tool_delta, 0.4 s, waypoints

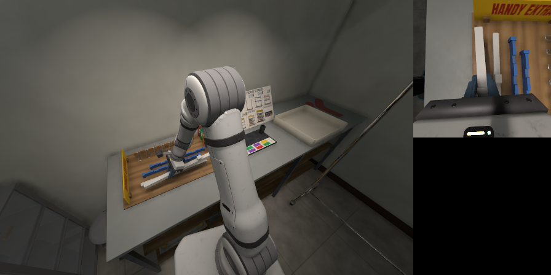R -192 613 414, -41 90 -15, -50 -8 86, 20. Base. Head -14 41. Camera 715, 0 66 75, 100 0 0

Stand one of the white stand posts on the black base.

R409516377490474464481 B500500500
